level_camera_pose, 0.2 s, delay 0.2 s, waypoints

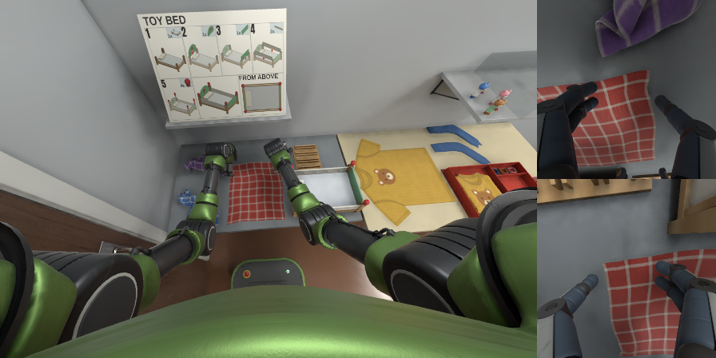R 41 851 545, 9 100 2, 8 1 -100, 79, tips 0 -49 145, 12 47 147, -12 47 147. L -183 850 527, 3 100 -1, 19 0 98, 79, tips 0 49 145, 12 -48 147, -12 -47 147. Base. Camera 893, 0 88 47, 100 0 0
R510713386509600502508501400079t500500500i500500500m500500500 L454713382503600499519500598079t500500500i500500500m500500500 B500500500

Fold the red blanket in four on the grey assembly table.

R509714387502600499512499401079 L455714382500600499518501598079
